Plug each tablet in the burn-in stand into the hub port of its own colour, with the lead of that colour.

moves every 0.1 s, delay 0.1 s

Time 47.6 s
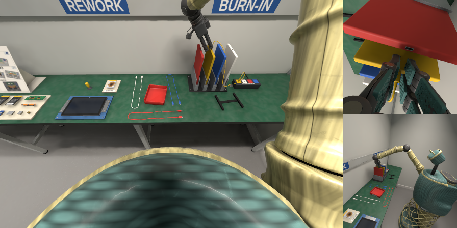C554 R552582434558582502498499600012e560484332

hold
hold
R496494499
R488482499
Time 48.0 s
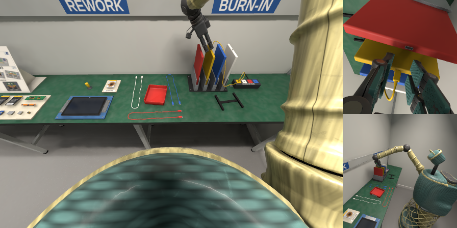C554 R552581434558582502498499600032e559484331

R480468499e492493494
R475458499e489491492
R477455498497496500500e490490491
R482456496492490500500e496491491
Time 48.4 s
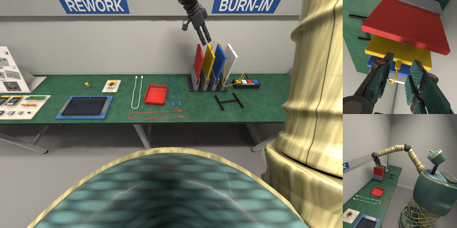C554 R543567434558582502497499600032e555480327

R484466490487483500500e502492491
R480481483482475500500e505493492
R475496478478470500500e507496495
R473504478478469501500e508498498
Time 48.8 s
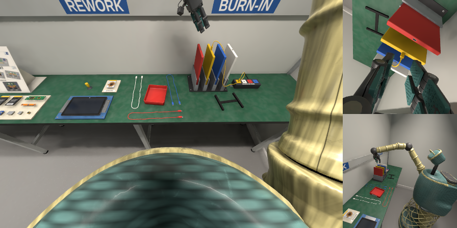C554 R534555428557582502466521592032e557477324

R473508481478468502500e508501501
R474509485478468502500e507506506
R474510490478469502500e505510510
R473510494478469503500e503512513
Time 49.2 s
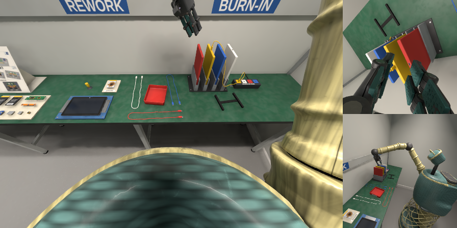C554 R523558420555583502429546554032e560479326

R472510498479468503500e502514515
R473510500480468504500e502516516
R473510503481468504500e500518516
R473511506482468505500e499519517
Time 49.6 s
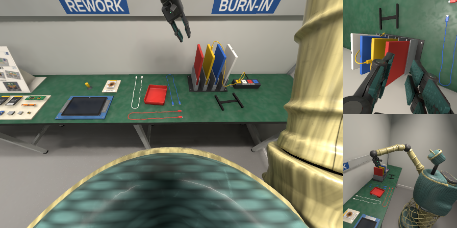C554 R510562419551586501414551498032e560486333

R472512508483467505500e498520517
R472512510484466505500e497520517
R471513511486466505500e496521517
R470514512488467506500e495521516
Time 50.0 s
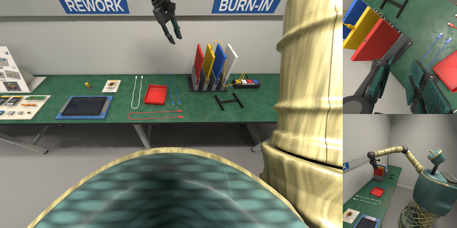C554 R498567423544590503426537444032e558495340

R469516513489467506500e494521515
R469517514492466505500e494521514
R469519515494466505500e495520513
R469521514496466505500e495519512
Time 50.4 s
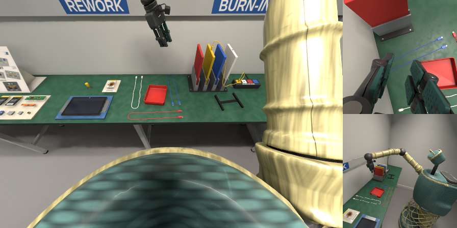C554 R484574428534594508462522410032e555504347

R469522514499467504500e496517511
R469523513502468503500e497517510
R470524513504469502500e498515508
R471525512506470501500e498513507
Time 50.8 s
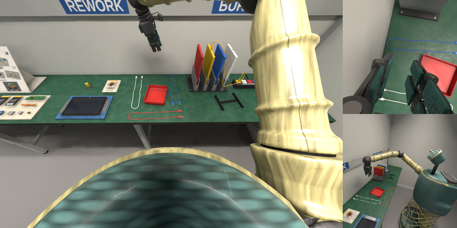C554 R470584434522595521509519402032e553512351

R472526511508472499500e498511506
R474526510510473498500e498510505
R476526508511474497500e498508504
R478525507512476496500e497506503
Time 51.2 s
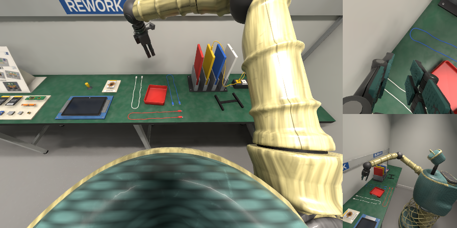C554 R458596439511591539549529418032e551517354

R479526507513477495500
R481527506514478494500
R482526504515480492500
R483525503516481491500e484502500
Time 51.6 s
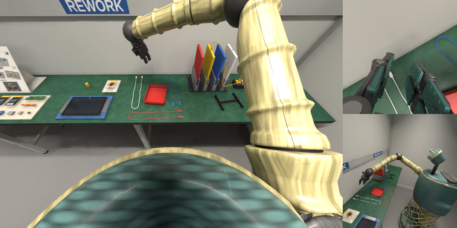C554 R449607442502581558576537446032e546518354

R483525503516482490500e482504500
R484526503516484489500e477505500
R485525503517486488500e473507500
R485525502518487487500e470510500
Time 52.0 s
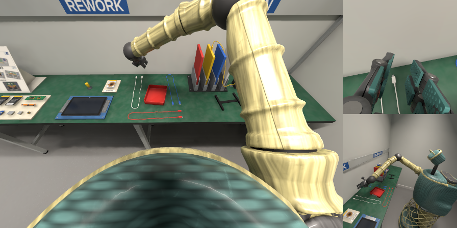C554 R442619443496565576592532477032e536521354

R486525502518488487500e468512499
R487525503518489486500e467516499
R489525503518490485500e466520500
R491526504518492484500e465523499
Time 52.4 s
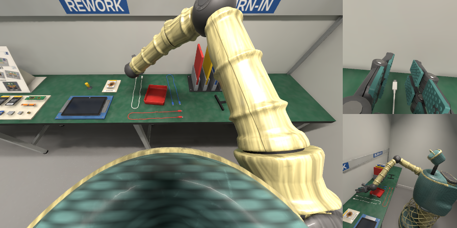C554 R436629445492544590599515501032e522528354

R494523505514495487500e471522499
R497519505507498494500e484520502
R501512505
hold
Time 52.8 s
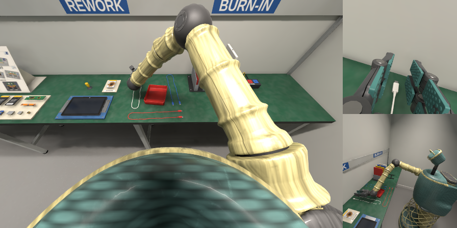C554 R434639447492530595600500509032e514537355

hold
hold
R500501499500499500487
R501503499
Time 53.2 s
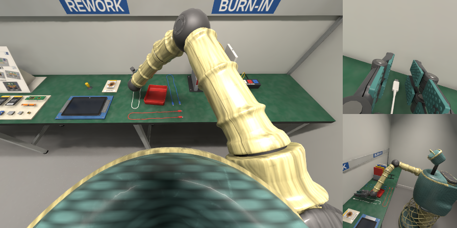C554 R434640447491530595600500509032e514537355

R502504498
R502504498501500499500
R502504499
R501504499
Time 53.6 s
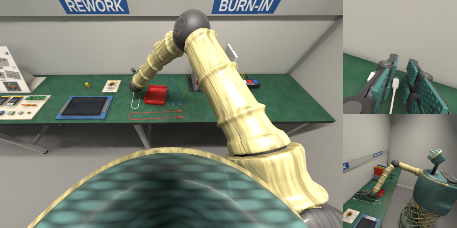C554 R434642447491529595600499510019e514538355

R501504500
R500505500
R500504500
R500503500
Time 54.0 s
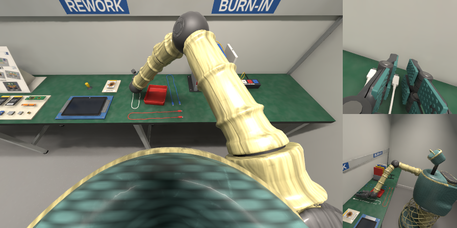C554 R434644446491529595600499510019e513539355

R500502500
R500502499
hold
R500501500
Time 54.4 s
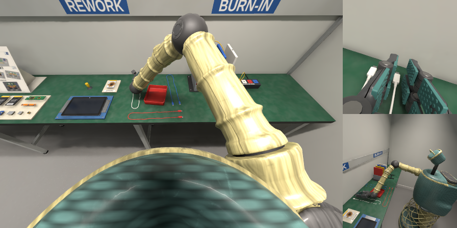C554 R435645446491529595600499510019e513540355

R500502500
R500503500
R500502500
R500502500
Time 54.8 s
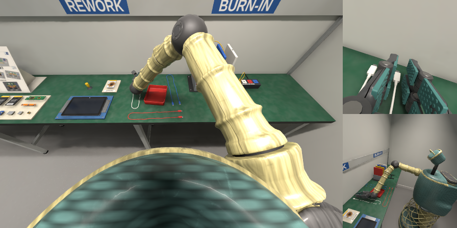C554 R435646447491529595600499510019e513540355

hold
R500500500
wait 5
R500500500500500500481
R499500499
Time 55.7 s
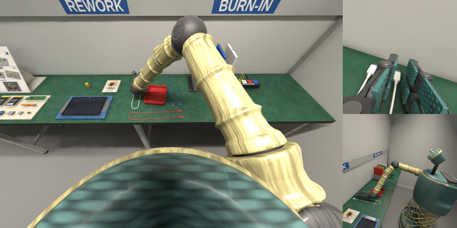C554 R435646447491529595600500510018e513541355

hold
R500499499
R500499500
hold
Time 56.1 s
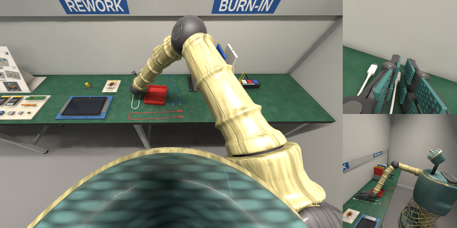C554 R435646446491529595600499510011e513540355

hold
hold
R500500500500500500510
R500500500500500500507
hold
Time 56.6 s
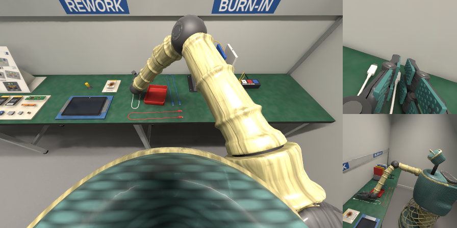C554 R435646447491529595600500510017e513541355

hold
hold
R500499501
R500499503
hold
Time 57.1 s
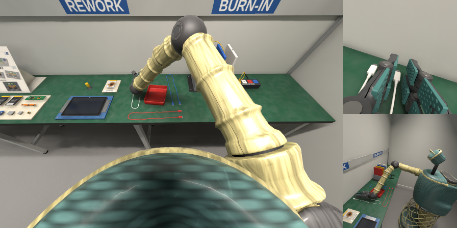C554 R435646447491529595600500510018e513541355

hold
R500500500500500500482
hold
hold
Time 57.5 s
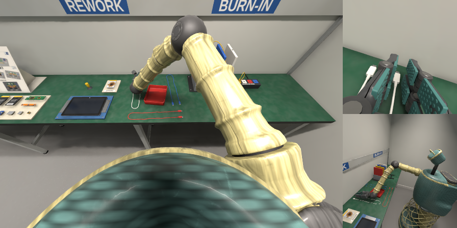C554 R435646447491529595600500510012e513541355

hold
hold
hold
R499485500
R499467499e507474494
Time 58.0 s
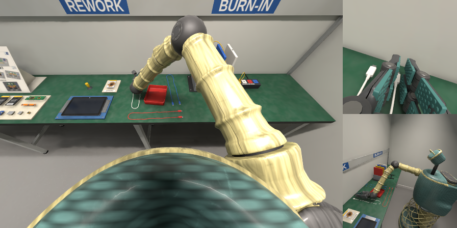C554 R434644447491529595600500510012e513539355

R500450494498500503500e515461492
R500442489496500506500e520453489
R498438485495500507500e522449485
R497438482495500507500e523452483
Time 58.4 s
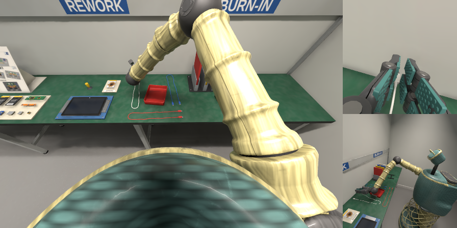C554 R434620443489533594599507510012e520520350

R497438481495500507500e523454482
R497438481494500507500e524456480
R498437482494501507500e524459479
R498437484494501507500e523462478
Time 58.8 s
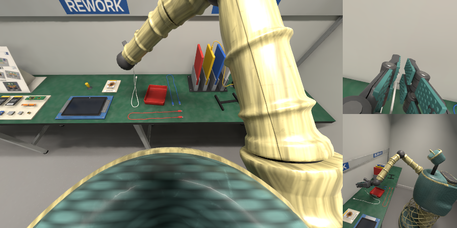C554 R433593435485539591598518508012e531500342

R499436488494501507500e523465478
R499436490494501507500e523468479
R500436492494501507500e522472480
R500436494494501507500e521476481
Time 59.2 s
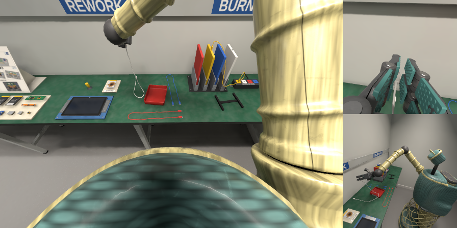C554 R433565430483546587596528504012e540486332

R501436497495501507500e520480483
R501436498495501507500e518484486
R502436500494501507500e517488489
R502437500494501506500e514492492
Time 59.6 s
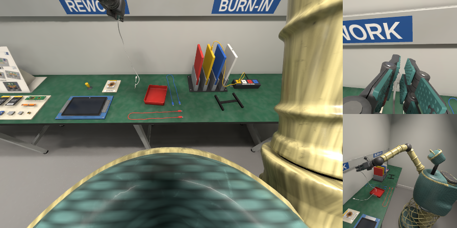C554 R433537429479551583592538500012e549479326

R503436501494502506500e512495494
R503437501494502506500e508496496
R505437501494502506500e506496497
R507437500494502506500e503497497
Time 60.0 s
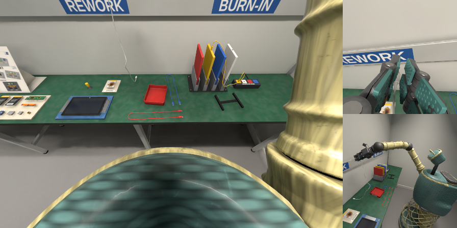C554 R434508429477557579588546493012e553477324

R510437498494502506500e501497496
R514439497494503506500e501496495
R524443494494503506500e508494494
R534450491494502505500e517493492
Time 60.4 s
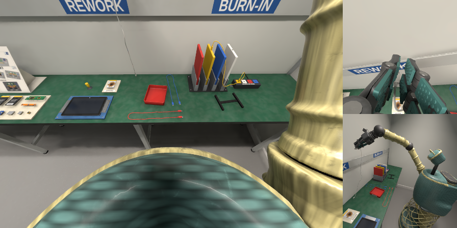C554 R441481428474563574584553484012e555475322

R547462488494503505500e531493490
R556474486494503505500e543494489
R559483484493503505500e549497488
R561490483493503505500e551500488
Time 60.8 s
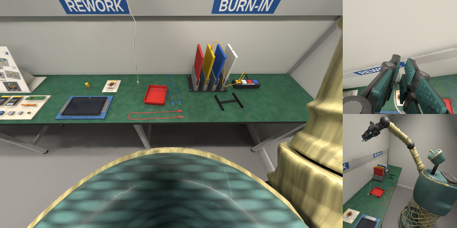C554 R464468422472567569578557476012e572472317

R561495483493503504500e552502487
R562498483492504504500e551504486
R562501483492504504500e550507486
R562504483492504504500e549510485
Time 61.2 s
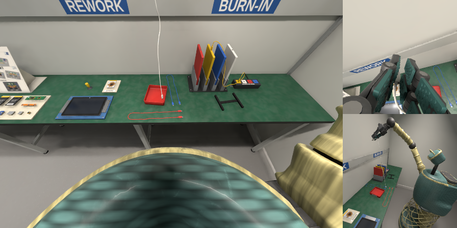C554 R491467415471572563573559466012e595474311

R561507483492504504500e548512484
R561511483492504504500e548514484
R560516483492504504500e547517483
R559521484492504503500e546520483
